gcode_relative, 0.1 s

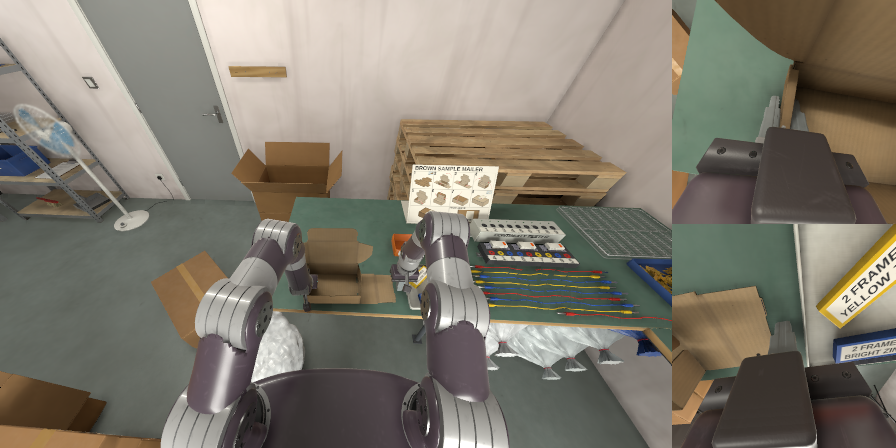R 496 -256 18, -1 0 -100, 0 -100 0, 0. L 524 120 24, 58 3 -81, 0 -100 -4, 15. Base. Camera 24 -1 839, 71 0 -70, 0 -100 0

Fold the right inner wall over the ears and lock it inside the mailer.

T1 G91 G1 X0.0 Y0.0 Z0.0 A0.0 B0.0 C0.0 S4.0
T2 G91 G1 X-0.1 Y-0.9 Z0.3 A-0.4 B0.1 C-0.2 S12.7
